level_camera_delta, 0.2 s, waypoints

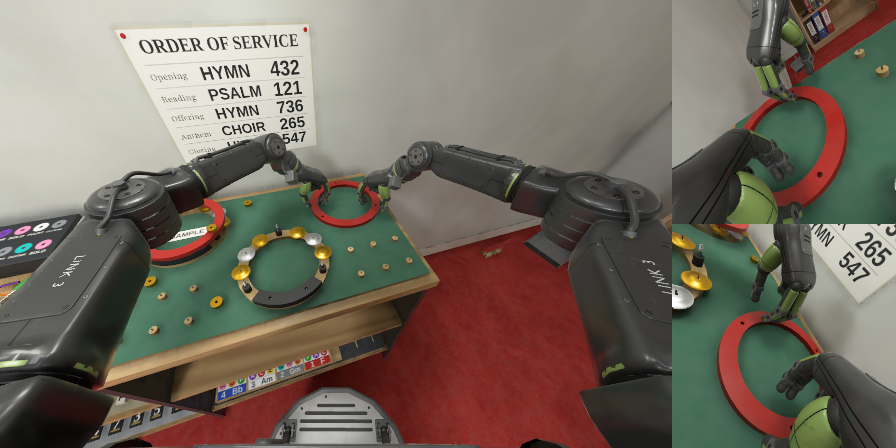R 113 457 526, -1 100 1, -79 -1 61, 47, tips 15 16 124, 23 78 125, 7 78 125, -10 40 66, -21 39 59. L -63 458 538, -1 100 -1, -89 -1 -46, 29, tips 15 -25 124, 24 -69 125, 7 -69 125, -10 -41 66, -22 -39 60. Base. Head 0 46. Camera 515, 0 72 70, 100 0 0

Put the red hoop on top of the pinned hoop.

R500506497500500500489t501507499i500498500m500496499r500500500l500500498 L499505500500500500514t500507500i500493500m500493500r500500500l500500500 B500500500
